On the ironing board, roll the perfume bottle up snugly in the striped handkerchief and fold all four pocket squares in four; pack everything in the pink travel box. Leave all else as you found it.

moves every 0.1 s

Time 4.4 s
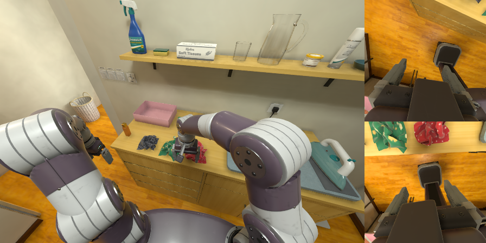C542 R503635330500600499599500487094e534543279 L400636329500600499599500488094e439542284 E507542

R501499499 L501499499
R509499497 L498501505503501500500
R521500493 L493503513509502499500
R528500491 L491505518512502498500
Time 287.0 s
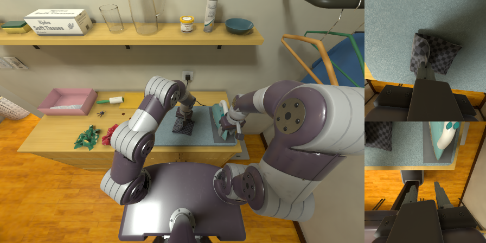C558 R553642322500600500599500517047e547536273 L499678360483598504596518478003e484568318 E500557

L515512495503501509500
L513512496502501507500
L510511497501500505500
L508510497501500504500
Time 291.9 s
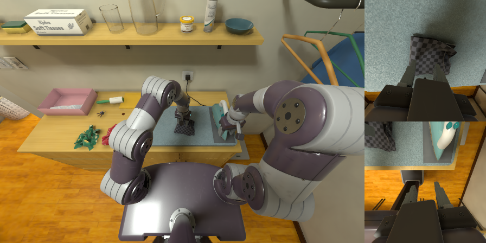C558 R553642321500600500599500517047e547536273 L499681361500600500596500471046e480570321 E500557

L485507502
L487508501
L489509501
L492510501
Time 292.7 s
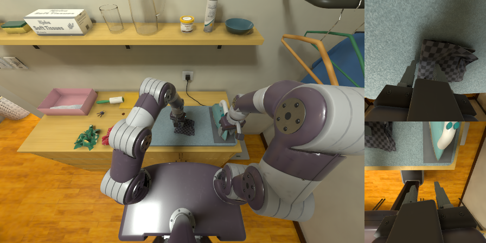C558 R553642321500600500599500517047e547536273 L492688362500600500596500471046e477574325 E500557

L499499498
hold
L499502499
L499505499
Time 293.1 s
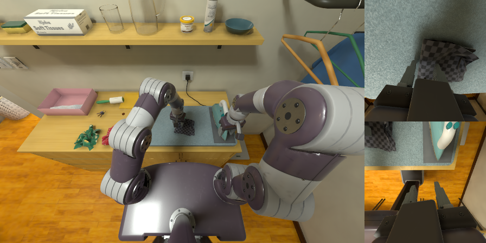C558 R553642321500600500599500517047e547536273 L492688362500600501596500471046e477574325 E500557

L498506499499500500500
L498505500
hold
L499500499
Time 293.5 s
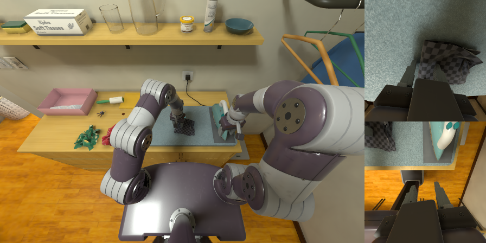C558 R553642321500600500599500517047e547536273 L492691362500600499596500471046e476576326 E500557

hold
hold
hold
L500501499
L500502499
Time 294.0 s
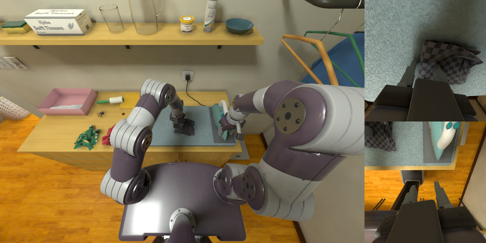C558 R553642321500600500599500517047e547536273 L492691362500600500596500471046e477576326 E500557

L499503499
L499503499500500500492
L501502498
L503502498500500501492
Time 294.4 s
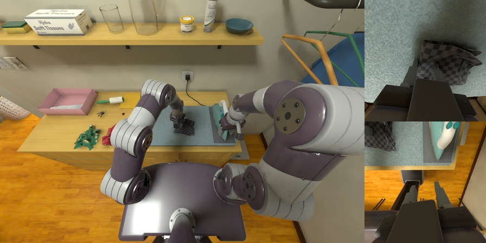C558 R553642322500600500599500517047e547536273 L492692362500600500596499471038e477577326 E500557

L503502498
L503502497500500500492
L504502497500500500500
L504502497500500501490
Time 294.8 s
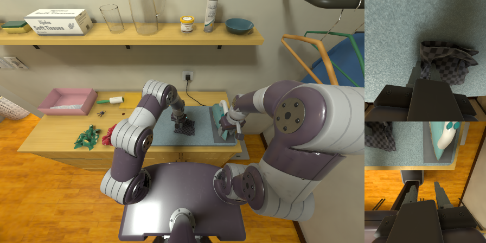C558 R553642322500600500599500517047e547536273 L494691362500600500596500471024e478577326 E500557

L505502497
L505503497500500500493
L505502497
L505502496500500500495
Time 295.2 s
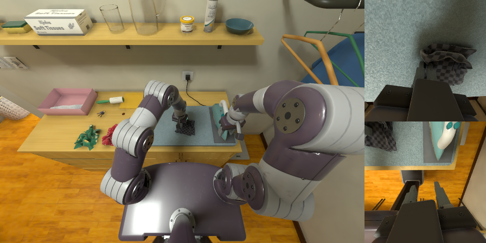C558 R553642322500600500599500517047e547536273 L495691361499600500596501471009e479577325 E500557

L505502497500500500495
L504503497
L503503497
L502502497
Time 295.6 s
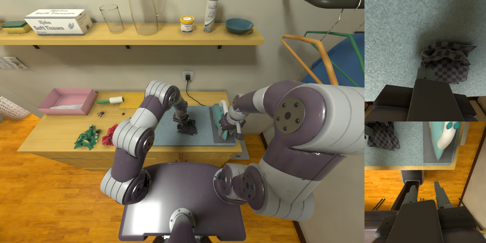C558 R553642322500600500599500517047e547536273 L497691361499600500596501471003e480577325 E500557

L501502498
hold
hold
L503494498
L506489497
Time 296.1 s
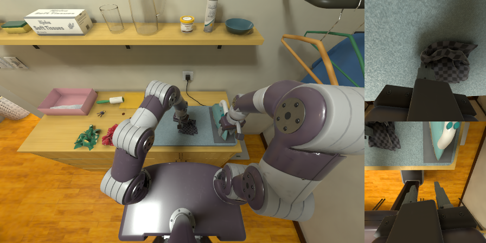C558 R553642322500600500599500517047e547536273 L497691360499600500596501471002e481576324 E500557

L506485497500500499500
L504483497
R499499498 L503481498
L503480499
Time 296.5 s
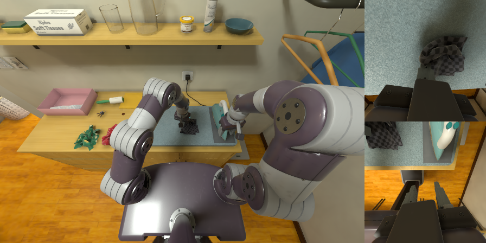C558 R553642321500600500599500517047e547536273 L499684360500600500596500471002e480571322 E500557

L502478499499498500500
L501477498499496500500
L501477498500495500500
L501475498500495500500
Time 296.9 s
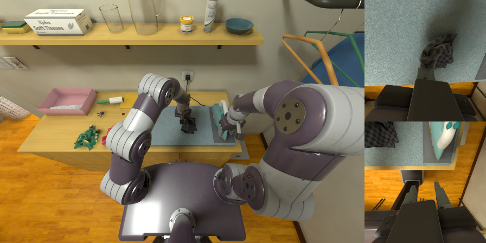C558 R553642321500600500599500517047e547536272 L500674359500600500597500476002e479565318 E500557

L500473498500495500500
L500472499500495500500
L500471499499494500500
L499472499499495500500
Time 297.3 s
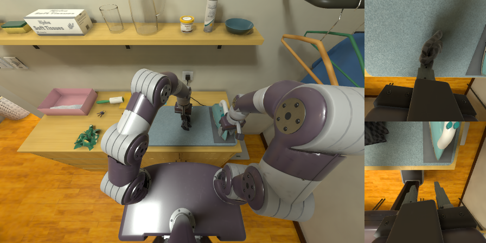C558 R553642321500600500599500517047e547536273 L501663359500600500599500484002e477558314 E500557

L499482499500497500500
hold
hold
hold
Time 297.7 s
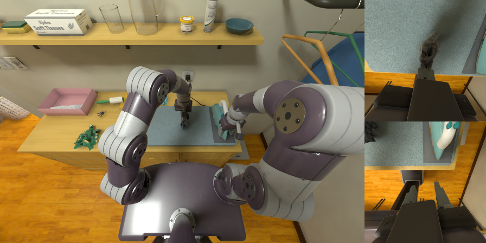C558 R553642322500600500599500517047e547536273 L501658359500600500599500486002e476556312 E500557

hold
hold
hold
hold
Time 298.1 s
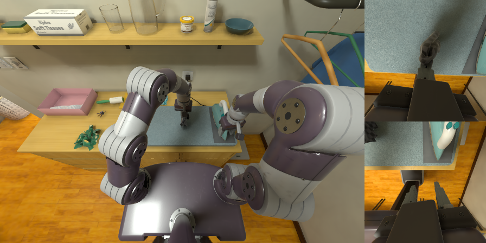C558 R553642321500600500599500517047e547536273 L501659359500600500599500486002e476556312 E500557

hold
hold
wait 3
L498498499
L490493503502499500500
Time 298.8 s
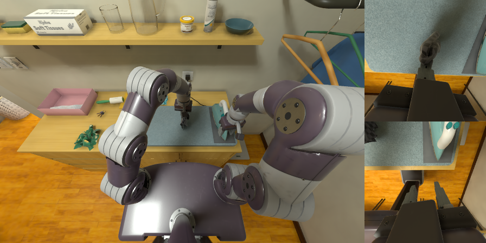C558 R553642321500600500599500517047e547536273 L500658359500600500599500486002e476556312 E500557

L481489506503497500500
L477486507504497499500
L476486508504497500500
L476486509504497500500
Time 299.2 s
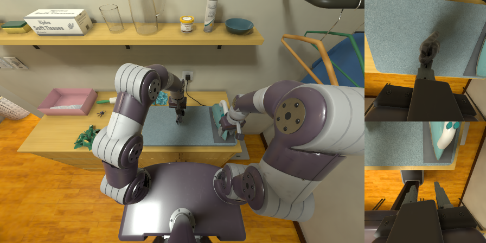C558 R553642321500600500599500517047e547536273 L492653363501600505600500490002e471552310 E500557

L477486509504497500500
L477486508504497500500
L477486508504497500500
L477486508504497500500
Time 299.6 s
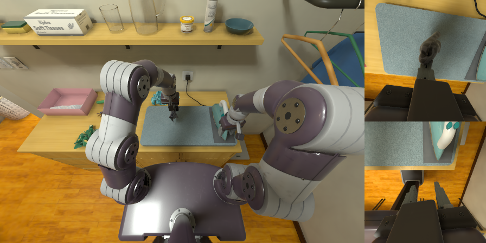C558 R553642321500600500599500517047e547536273 L482648367501599511600499494002e465549308 E500557

L477486508504496501500
L477486508504496501500
L478487507504497500500
L486491504
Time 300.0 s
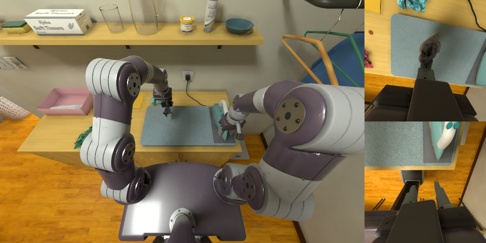C558 R553642321500600500599500517047e547536273 L473642371501599516600499500002e460546305 E500557

hold
hold
hold
hold
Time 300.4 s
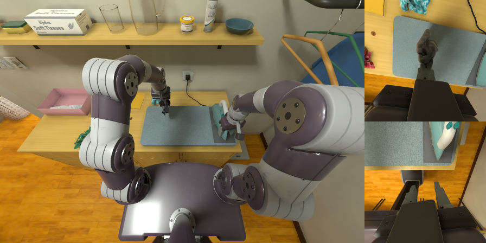C558 R553642321500600500599500517047e547536273 L472642371500599517600500500002e460546305 E500557

hold
hold
B500502500
B500507500
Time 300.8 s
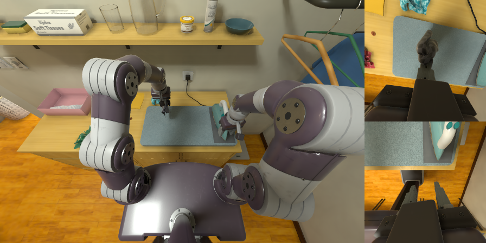C558 R553642321500600500599500517047e547536273 L472642371500599517600500500002e460546305 E500557

B501514500
B502520500
B502527500
B502533500
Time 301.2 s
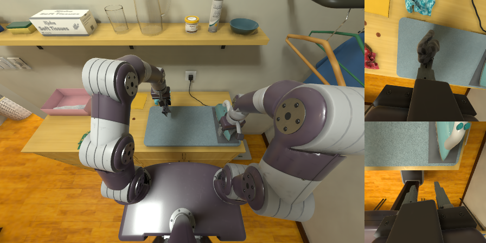C558 R553642321500600500599500517047e546536273 L471641371500599517600500500002e459546305 E500557

B502539500
B503544500
B503549500
B504555500
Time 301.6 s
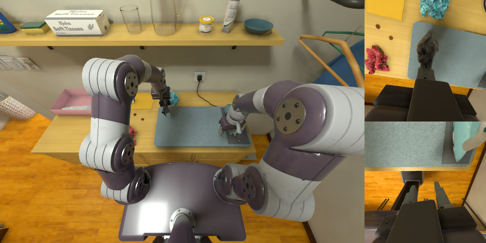C558 R553642322499600500599500517047e546536273 L471641371500599517600500500002e459546305 E500557

B504559500
B504563500
B504566500
B505568500
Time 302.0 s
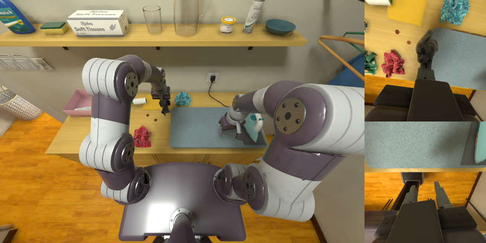C558 R553642321500600500599500517047e547536273 L472642371500599517600500500002e460546305 E500557

B505571500
B505572500
B505574500
B505574500
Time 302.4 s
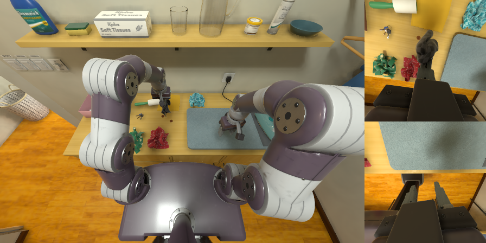C558 R553642321500600500599500517047e547536273 L472642371500599517600500500002e460546305 E500557

B504574500
B504573500
B505571500
B505570500
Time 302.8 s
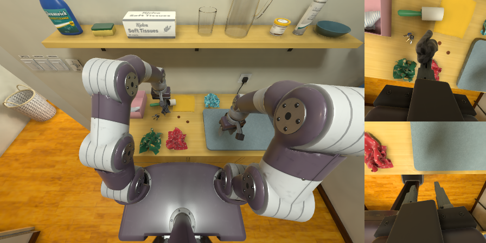C558 R553642322500600500599500517047e548536273 L472641371500599517600500500002e460546306 E500557

B504568500
B504564500
B504561500
B504557500
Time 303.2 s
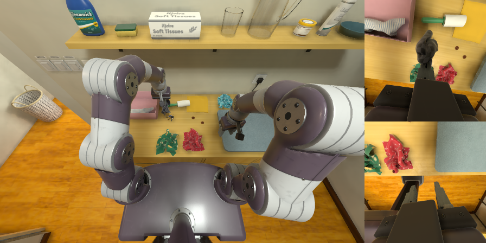C558 R553642321500600500599500517047e548536273 L472642371500599517600500500002e460546305 E500557

B504552500
B503548500
B503542500
B502536500
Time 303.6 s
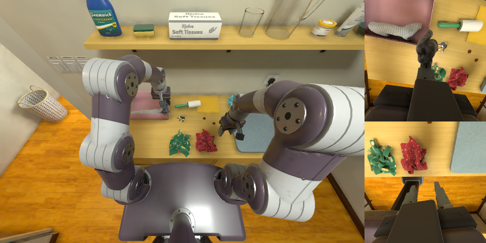C558 R554642321500600500599500517047e548536273 L472642371501599517600499500002e461546305 E500557

B502530500
B502524500
B501517500
B500511500
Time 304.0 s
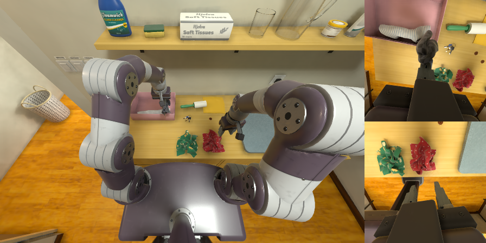C558 R554642321500600500599500517047e548536273 L472642371501599517600499500002e461546305 E500557

hold
hold
hold
hold
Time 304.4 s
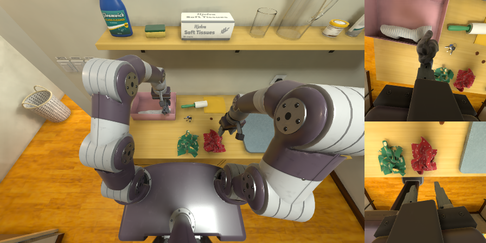C558 R553642322500600500599500517047e547536273 L472641371500599517600500500002e460546305 E500557

hold
hold
hold
hold
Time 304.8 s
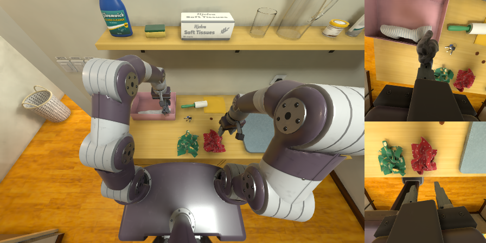C558 R553642321500600500599500517047e547536273 L472642371500599517600500500002e460546305 E500557

hold
hold
hold
hold
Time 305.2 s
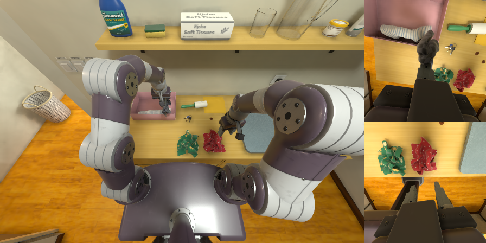C558 R553642321500600500599500517047e547536273 L472642371500599517600500500002e460546305 E500557

hold
hold
hold
hold
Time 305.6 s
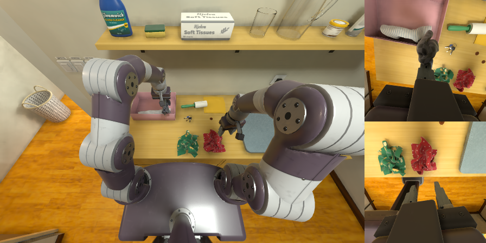C558 R553642321500600500599500517047e547536273 L472642371500599517600500500002e460546305 E500557

hold
hold
L499499516501500500500
L499499534502500500500
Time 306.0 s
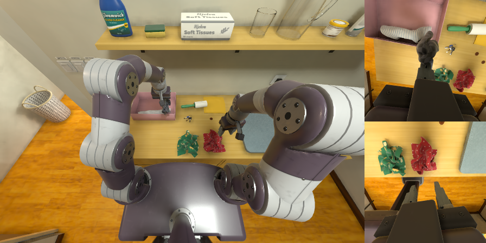C558 R553642322500600500599500517047e547536273 L472641374500598517600500500002e460547307 E500557

L499500540503500500500
L499500539503500500500
L499500536503500500500
L499499533504500500500
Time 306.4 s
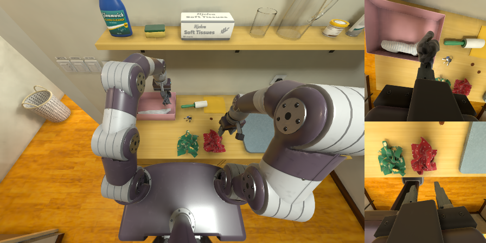C558 R553642321500600500599500517047e547536272 L471642391500598520600500500002e461555317 E500557

L499499530
L499500528503500500500
L500500527504500500500
L500501525
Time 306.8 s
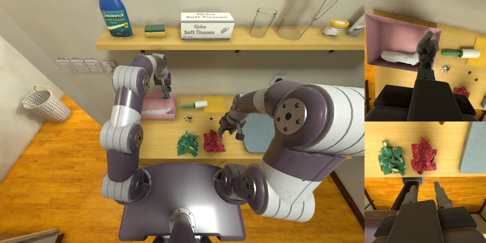C558 R553642321500600500599500517047e547536272 L471642403500597524600500500002e461563325 E500557

L500504523503500500500
L500509521
L501514518
L501518513
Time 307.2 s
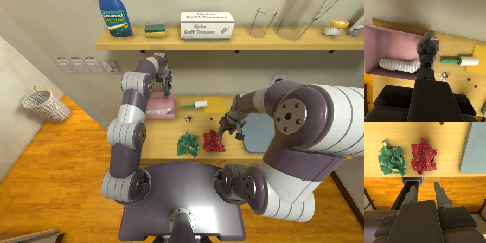C558 R553642321500600500599500517047e547536272 L472646413500597525600500500002e461573332 E500557

L501519508
L500519504
L501520502
L501522501
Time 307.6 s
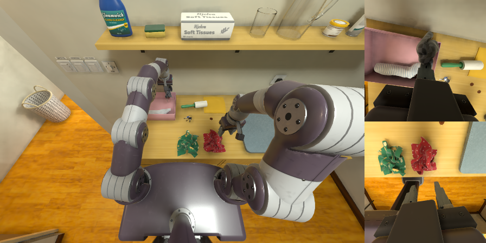C558 R553642321500600500599500517047e547536272 L472655415500597526600500500002e462580335 E500557

L500524501
L500523500
L500513499
L500504498
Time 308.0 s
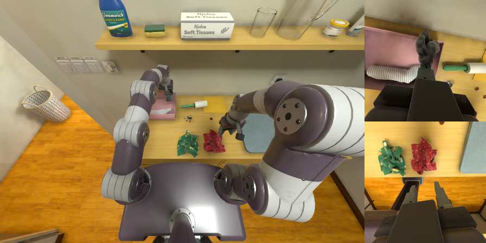C558 R553642321500600500599500517047e547536272 L472664416500597526600500500002e462585336 E500557

hold
hold
hold
hold
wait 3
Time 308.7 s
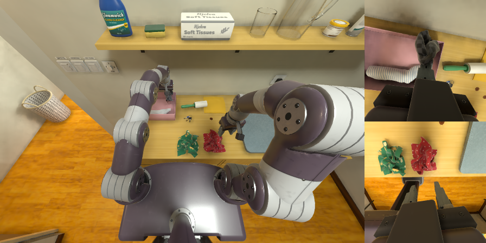C558 R553642321500600500599500517047e547536272 L472664416500597526600500500002e462585336 E500557

L500499491497500500500
L500500484495499500500
L499500482495499500500
L499499484495500500500
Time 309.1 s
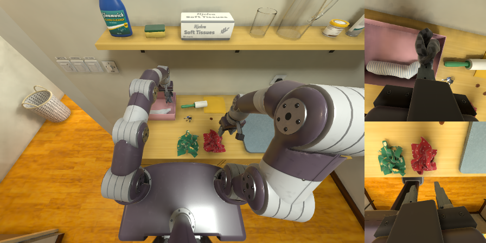C558 R553642321500600500599500517047e547536272 L472664411500598521600500501002e462582335 E500557

L499500488494500500500
L499500492494500500500
L495504495496500500500
L491509498498500500500
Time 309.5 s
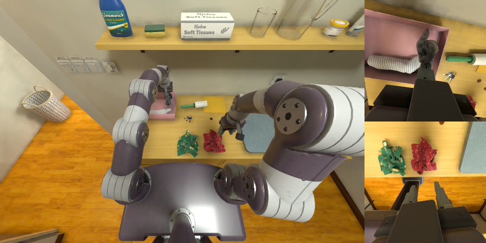C558 R553642321500600500599500517047e547536272 L471665408500599514600500500002e462583336 E500557

L487513500498500500500
L484514501
L483515501500500500500
L482515501501500500500
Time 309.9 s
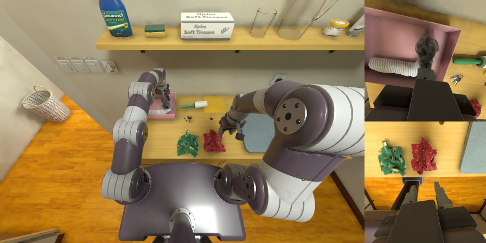C558 R553642321500600500599500517047e547536272 L465671408500599512600500500002e459588338 E500557

L482514502502500500500
L482515502502500500500
L483515503502500500500
L483514503502499500500
